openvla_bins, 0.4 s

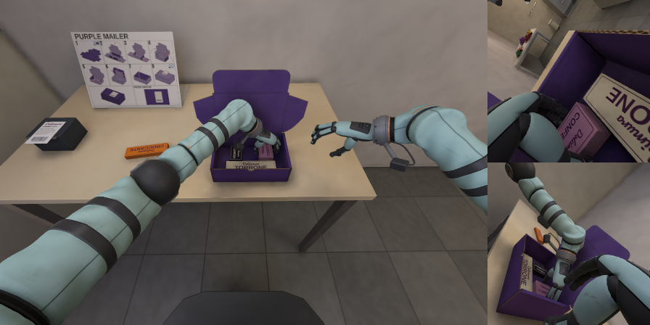R 215 -42 498, -33 43 84, -81 -59 -1, 48, tips 13 9 104, 18 70 105, 4 70 105. L 81 -40 675, 0 49 87, -100 1 0, 45, tips 13 -8 104, 18 -66 105, 4 -66 105. Base. Head 0 42. Camera 1330, 0 -62 -78

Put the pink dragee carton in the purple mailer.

128 128 128 128 128 128 152 128 128 128 128 128 128 128 128 128 128 132 133 128 128 128 95 128 128 128 128 128 128 128 128 128 128 128 128 128 128
